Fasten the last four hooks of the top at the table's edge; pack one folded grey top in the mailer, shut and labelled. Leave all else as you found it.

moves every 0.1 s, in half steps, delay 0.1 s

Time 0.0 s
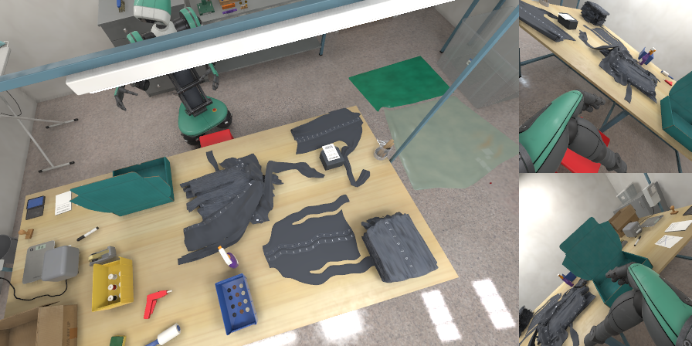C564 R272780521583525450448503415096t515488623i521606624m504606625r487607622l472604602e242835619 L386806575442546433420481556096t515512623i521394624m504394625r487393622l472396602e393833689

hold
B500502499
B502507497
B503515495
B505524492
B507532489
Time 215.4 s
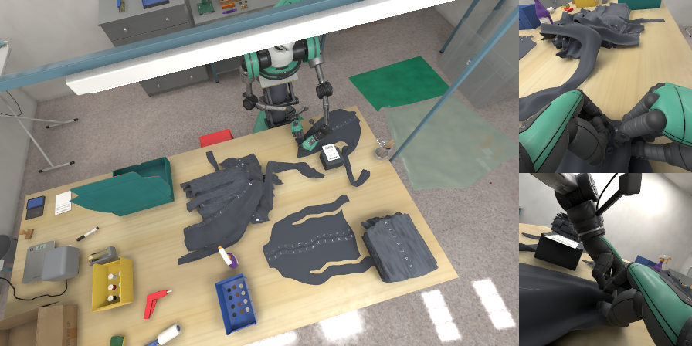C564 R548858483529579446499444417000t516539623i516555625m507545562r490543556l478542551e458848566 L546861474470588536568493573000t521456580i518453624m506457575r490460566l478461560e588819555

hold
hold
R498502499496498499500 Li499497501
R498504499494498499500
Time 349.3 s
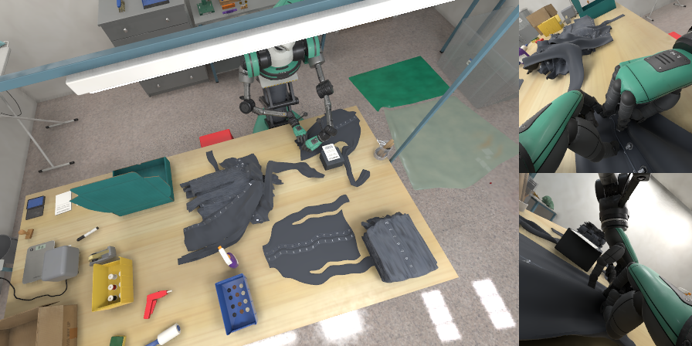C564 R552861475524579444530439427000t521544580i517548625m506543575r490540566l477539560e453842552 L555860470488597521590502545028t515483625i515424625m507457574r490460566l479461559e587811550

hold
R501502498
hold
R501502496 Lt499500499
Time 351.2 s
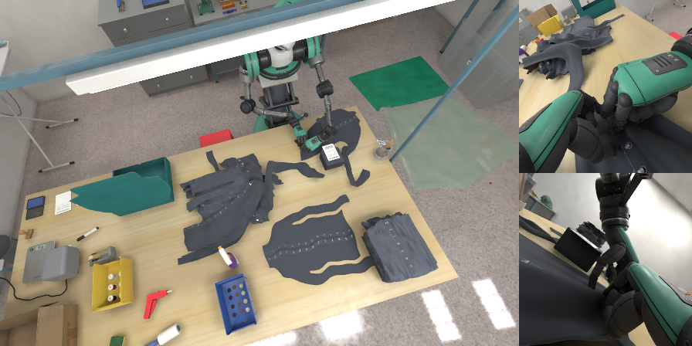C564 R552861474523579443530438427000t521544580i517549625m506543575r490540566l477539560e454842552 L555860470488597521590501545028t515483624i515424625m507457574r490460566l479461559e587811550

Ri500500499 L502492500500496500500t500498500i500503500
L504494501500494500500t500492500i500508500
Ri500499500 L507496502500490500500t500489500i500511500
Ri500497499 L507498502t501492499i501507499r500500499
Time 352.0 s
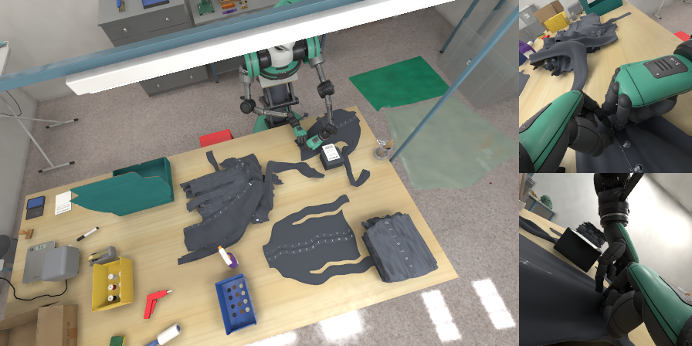C564 R552861474523579443530438427000t521544580i517547624m506543575r490540566l477539560e454842552 L556859470487597520587501550000t516464621i517444622m506457573r490460565l479461558e590814552

Ri500501500 Lt502479493i503520492m500500497r500500497l500499498
Lt500502501i499497501m499500500r500499500l501500500
L500500500t499509502m500500501r500500501l500500501
L500502500r500500502
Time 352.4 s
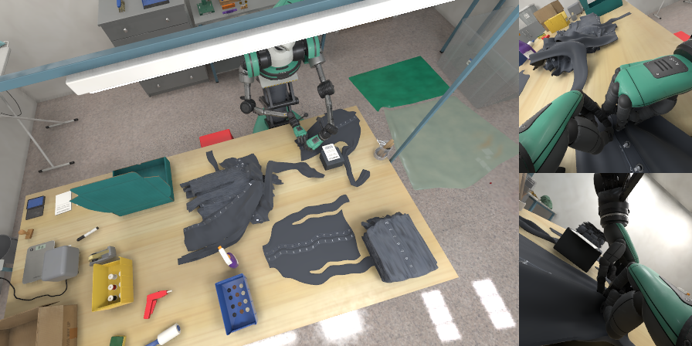C564 R552861474523579443530438427000t521544580i517547624m506543575r490540566l477539560e454842552 L556859470487597520587501550000t516463623i516444623m506456573r490460565l479461559e589814552

L500506500
L500508500
L500508500
hold
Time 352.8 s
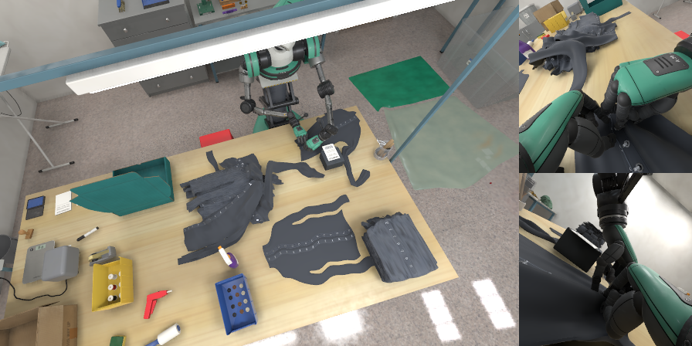C564 R552861474523579443530438427000t521544580i517547624m506543575r490540566l477539560e454842552 L556860470487597520587501550009t515471624i515436626m506456574r490460566l478461560e589814552

Ri499502500 L500502500
hold
Lt500503501i500497500
Lt500504501i500495500
Ri499502500 Lt500505501
Ri499503500
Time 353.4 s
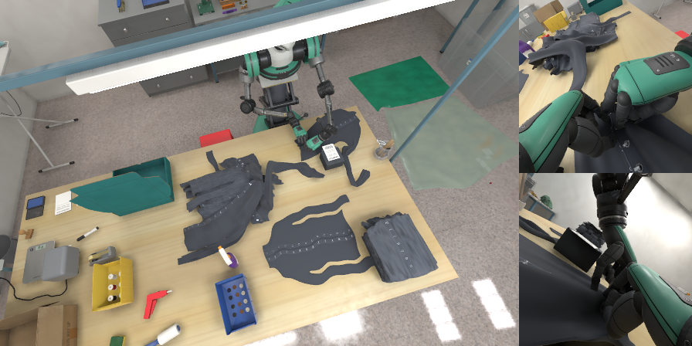C564 R552861474523579443530438427000t521544580i517547624m506543575r490540566l477539560e454842552 L556860470487597520587501550012t515472624i515433625m506456574r490460566l478461560e589814552

Lt500505500i500499500
Li500501500
hold
Ri499503500 Lt499504500
Ri499504500
Lt499503501
Ri499505501
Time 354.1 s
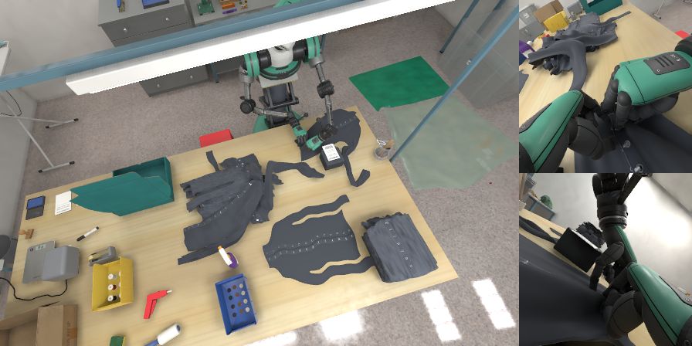C564 R552861474523579443530438427000t521544580i517548624m506543575r490540566l477539560e454842552 L556860470487597520587501550015t515475624i515433625m506456574r490460566l478461560e589814552

Ri499505501 Li499500500
Ri499506501 Lt499505501i499497500
L500504500i500498500
R501500498i499506501 Li500498500
R501500496
R503500495i499506501 Lt500505500
R503500495 Li500498500
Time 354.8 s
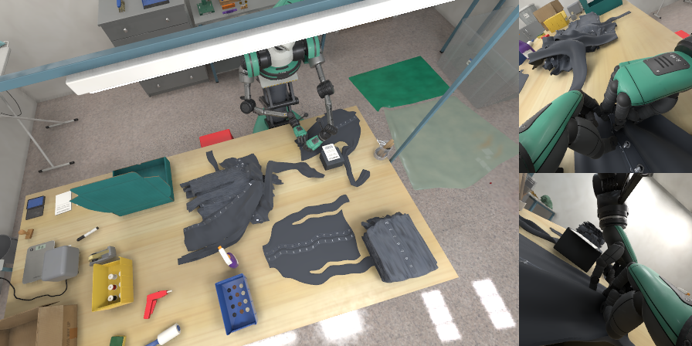C564 R552861474523579443530438427000t521544580i517549625m506543575r490540566l477539560e454842552 L556860470487597520587501550016t515476625i515431625m506456574r490460566l478461560e589814552

R503500495
R503500495i499506501
R503500495
Lt499505500
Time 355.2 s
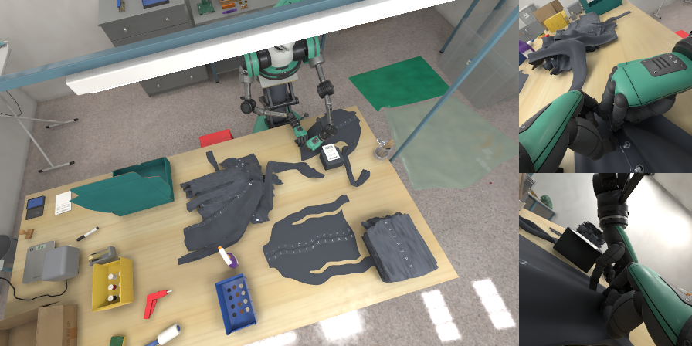C564 R553861473523579443530438427000t521544580i517550625m506543575r490540566l477539560e455842551 L556860470487597520587501550018t515476624i515430625m506456574r490460566l478461560e589814552

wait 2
Lt500499500i500503499
Lt501492499i501508498m500500498r500500498l501500498
Lt501486498i502513497m500500497r500500497
Lt501485497i502514497m500500497l501500497
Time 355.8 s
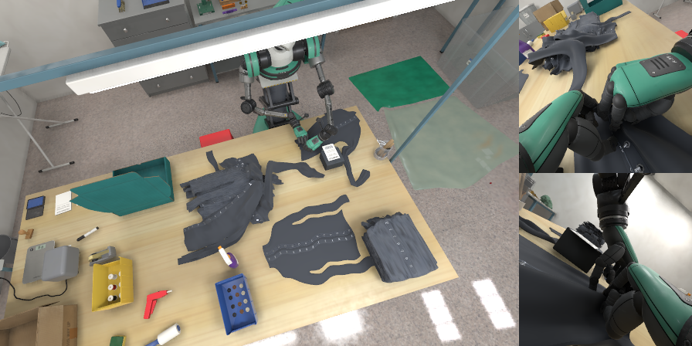C564 R553861473523579443530438427000t521544580i517551625m506543575r490540566l477539560e455842551 L556860470487597520587501550017t515476624i515431625m506456574r490460566l478461560e589814552

Lt501488497i501510497m500500497r500500497
Ri499506501 Lt500491497i500507498m500500497r500500497l501500497
Lt500493498i500506498m500500497r500500497
L500498500t500495499i500505499l500500498
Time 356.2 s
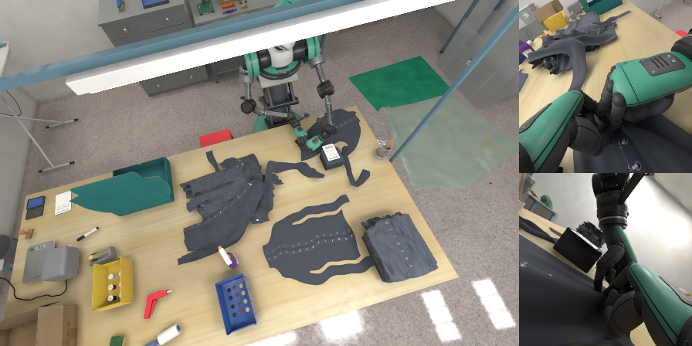C564 R553861473523579443530438427000t521544580i517551625m506543575r490540566l477539560e455842551 L556860470487597520587501550000t516463621i517444622m507456570r490460562l479461557e589814552

Ri499505501 L500494500t500502501i500498501m500500501r500500501l500500501
L500490498t500511503i499488503m500499503r500500502
L499488494t500515503i499484503m500499504r499499505
Ri499504500 L501490494t500514502l500500502
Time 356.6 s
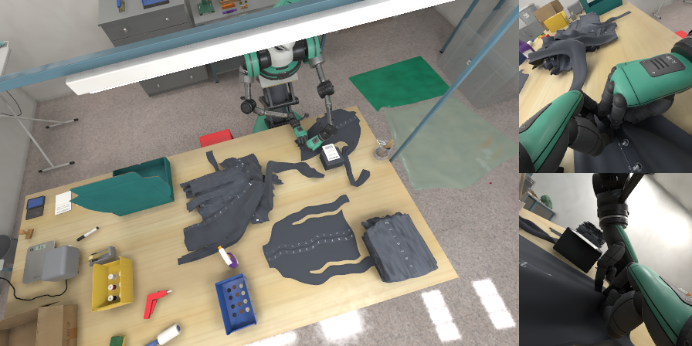C564 R553861473523579443530438427000t521544580i517551625m506543575r490540566l477539560e455842551 L556860470487597520587501550001t515465623i516441623m507456569r490460561l479461556e589814552

Ri499503500 Lt500507500m499500502
Lr500500502l500500502
Lm500500501l500500502
Lm500501501
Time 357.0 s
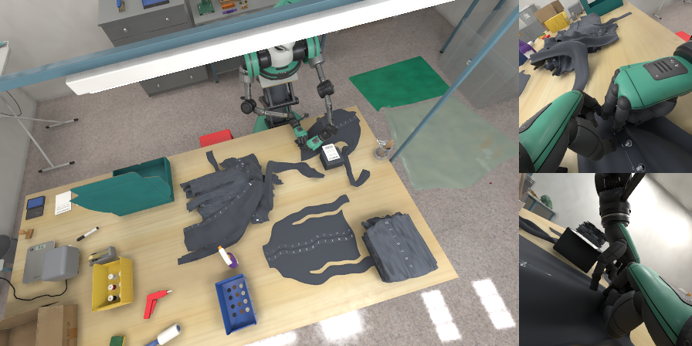C564 R553861473523579443530438427000t521544580i517551625m506543575r490540566l477539560e455842551 L557858469487597520587501550021t515478624i516428626m506456573r490460566l479461558e589812551

hold
Lm500501501
Lm500500501
hold
Ri499503500
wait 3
R500502502502500501500
R499502502507500502500
R497500505509500504500
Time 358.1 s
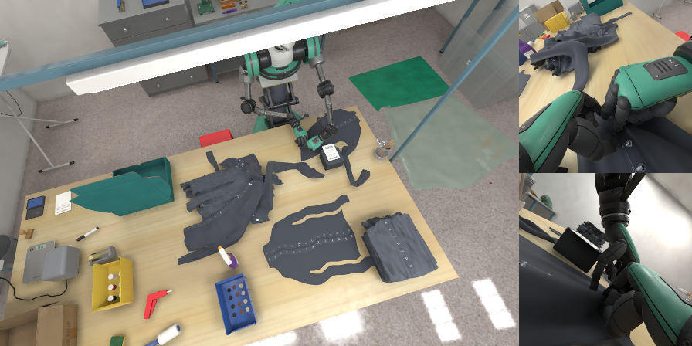C564 R553861473523579443530439427000t521544580i517550625m506543575r490540566l477539560e455842551 L557858469487597520587501550020t515478624i516428626m506456574r490460566l478461559e589812551

R496500507511500503500
R496500507512500505500
R496500507512500505500
R496500507512500505500
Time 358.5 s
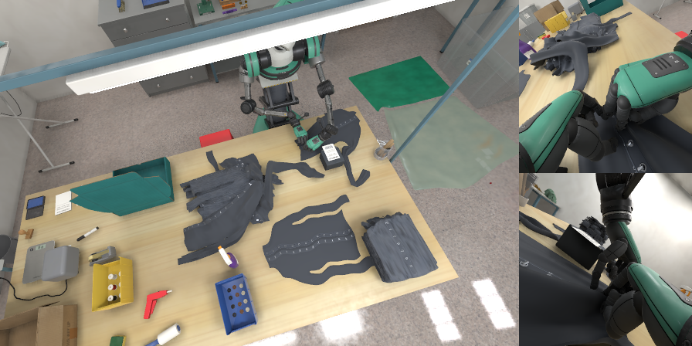C564 R552861474521583449531445423000t521544580i517551625m506543575r490540566l477539560e455841550 L557858469487597520587501550020t515478624i516428626m506456574r490460566l478461559e589812551

hold
hold
Ri500501500
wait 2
L501500504500496500500t500496501i500505500
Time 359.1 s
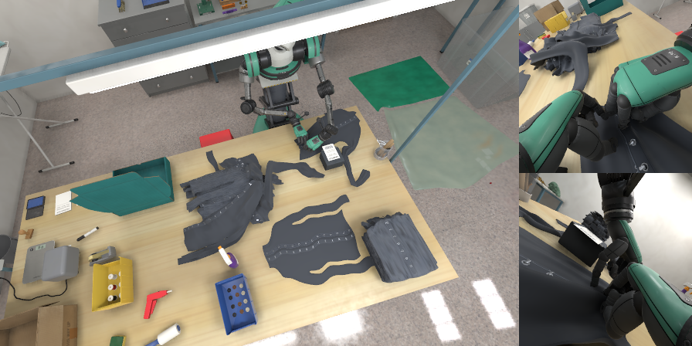C564 R551861475519586453533449420000t521544580i517551625m506543575r490540566l477539560e455841549 L557858469487597520587501550020t515478624i516428626m506456574r490460566l478461559e589812551

L499500506500492500500t500491500i500510500
L502500510500490500500t500489500i500512500
L502500508500492500500t500498499i500502499r500500499
Lt500499500i500501499m500500499l501500499
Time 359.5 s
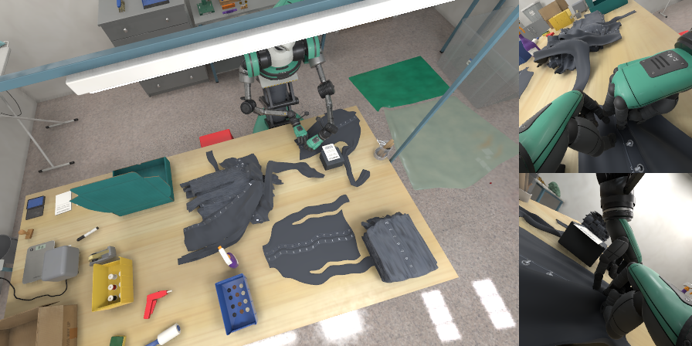C564 R551861475519586453533449420000t521544580i517551625m506543575r490540566l477539560e455841549 L557858470486597520584501554007t515469624i516438626m506456574r490460566l478461559e590815554

L500500502500498500500t500498500i500503500m500501500l501500500
Ri500501500 Lt500497500i500503500m500501500
Lt500496500i500504500m500500501
Lt500499500i500501500m500499500
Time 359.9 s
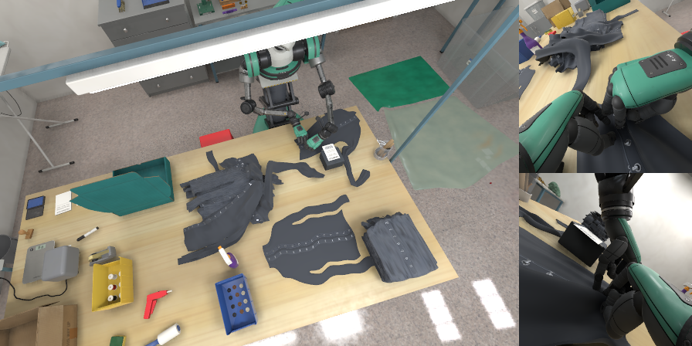C564 R551861475519586453533449420000t521544580i517551625m506543575r490540566l477539560e455841549 L557859471486597519583501555004t515468624i516440625m506457574r490460566l479461559e591817555

Lm500499499
Ri499501500 L498502500m500499500
L499506502t500499500i500501500m500500499
L499508502m500500501
L500508502m500501500
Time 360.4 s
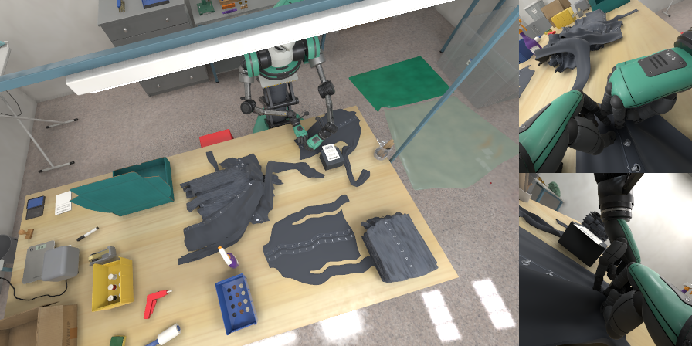C564 R551861475519586453533449420000t521544580i517550625m506543575r490540566l477539560e455841549 L557859471486597519583501555003t515467624i516441625m506456574r490460566l479461559e591817555

Li500501500m500500499
Lt500499500r500500499l500500499
hold
R501502498 Lt500501500i500499500m500500501r500500501l500500501
Li500498500r500500501
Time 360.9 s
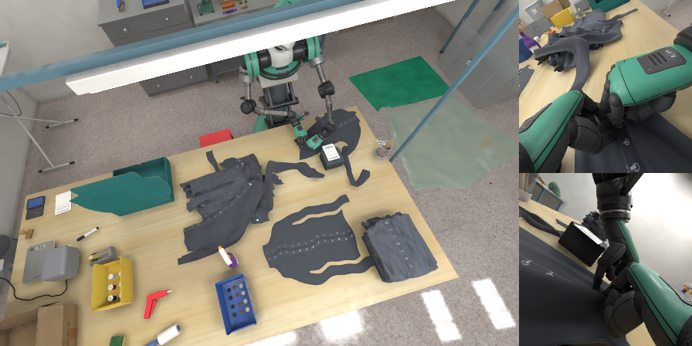C564 R551861475519586453533449420000t521544580i517550625m506543575r490540566l477539560e455841549 L557860471486597519583501555001t515466624i516442626m506456573r490460565l479461558e591817555

R503500495 Li500497500
R503502495
R503502495
R503502495i499505501
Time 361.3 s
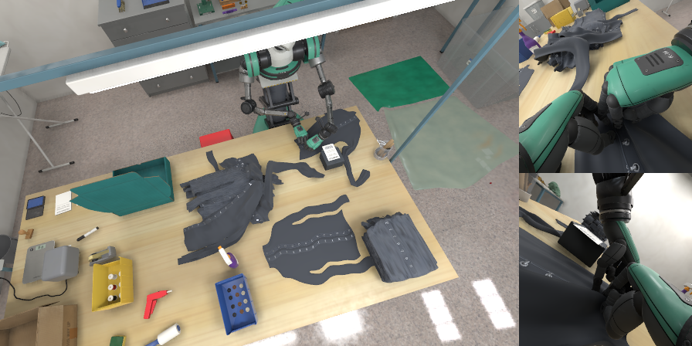C564 R552861475519586453533449420000t521544580i517548625m506543575r490540566l477539560e456840549 L557860471486597519583501555003t515466624i516440625m506456574r490460566l479461560e591817555

R503502495
R503502495i499506501 Lt499501501
Lt499502501
Ri499506501
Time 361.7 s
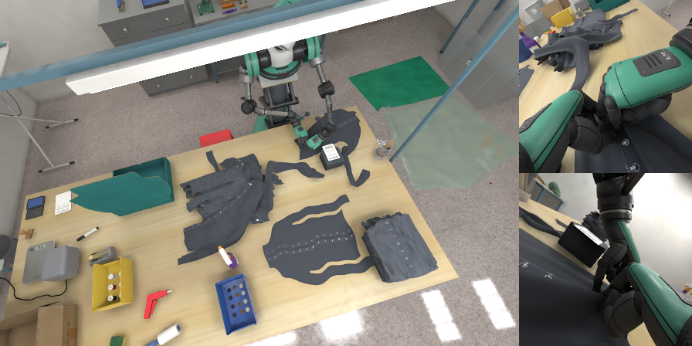C564 R552861474519586453533449420000t521544580i517549625m506543575r490540566l477539560e456840549 L557860471486597519583501555003t515466624i516439625m506456574r490460566l479461560e591817555

Ri499505501
Lt500502500
Ri499505501
hold
Ri499506501
R500502498496500499500
R501502498493500498500
R501502498493500496500
R501502498493500496500i499506501 Lt500502501
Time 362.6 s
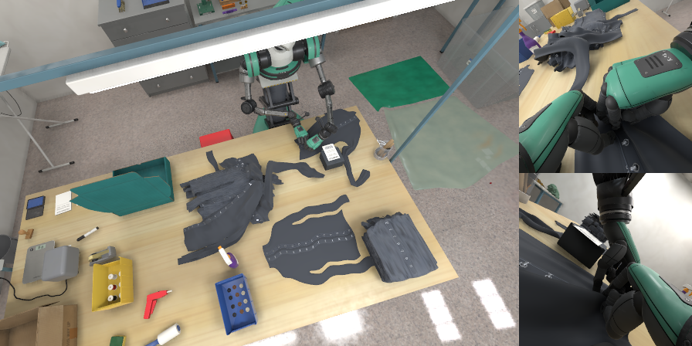C564 R552861474520585451532447422000t521544580i517550625m506543575r490540566l477539560e456841549 L557860471486597519583501555004t515467624i516439625m506456574r490460566l479461560e591817555

R499502496493500498500
R501502498493500498500
R501502498493500498500 Lt500503500
R501502498493500498500i499506501
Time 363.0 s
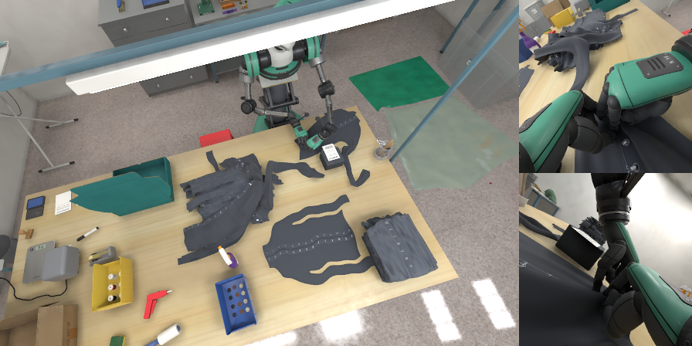C564 R553861474522582447531443424000t521544580i517550625m506543575r490540566l477539560e456841550 L557860471486597519583501555003t515466625i516439625m506456574r490460566l479461560e591817555

hold
hold
R500500500
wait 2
Ri499504500 Li499500500
hold
Lt500502501
R500498500
R500492500
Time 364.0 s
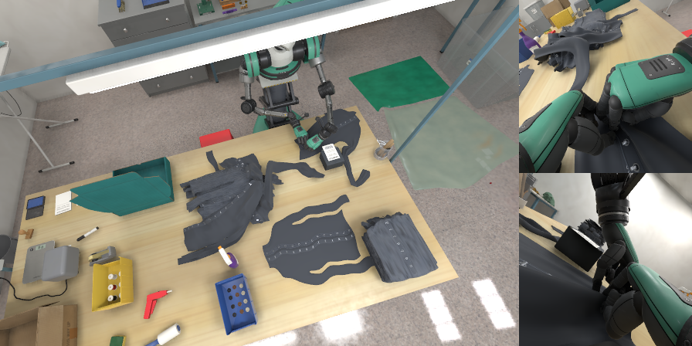C564 R553861473522581445531441425000t521544580i517551625m506543575r490540566l477539560e456842551 L557860471486597519583501555004t515467624i515439625m506456574r490460566l479461560e591817555

R497488503502500501500
R496488507505500503500i499502500
R494492510507500502500i500498500 Lt499502501
R495498512509500504500i500498499
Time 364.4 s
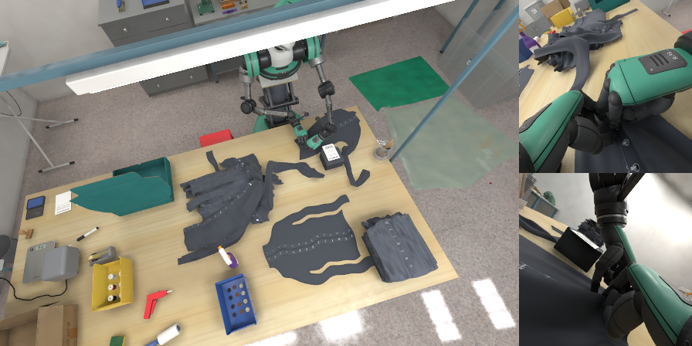C564 R552860474522581446531442425000t521544580i517551625m506543575r490540566l477539560e455841551 L557860471486597519583501555004t515467624i515439625m506456574r490460566l479461560e591817555

R497498511509500502500e494494493
R498500507i500499500
hold
Lt500502500
